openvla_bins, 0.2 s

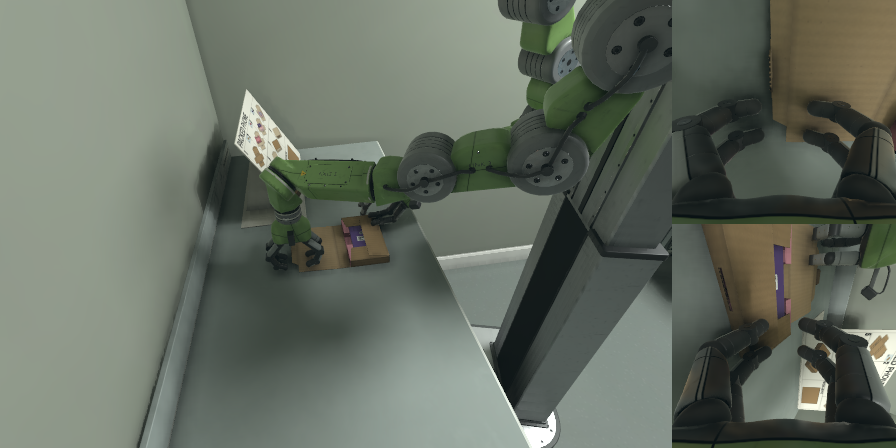R 90 -31 967, -79 53 32, -60 -57 -55, 32, tips 18 -24 146, 18 24 147, -18 24 146, -18 -24 147. L -99 100 906, 6 78 62, 99 -13 6, 45, tips 18 30 130, 18 -30 131, -18 -30 131, -18 30 130. Base. Camera 643, -5 -78 -63

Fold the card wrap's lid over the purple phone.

128 128 128 128 128 128 69 128 128 128 128 128 128 128 128 128 128 128 128 129 129 129 128 129 127 90 128 128 128 128 128 128 128 128 128 128 128 128 128 128 128
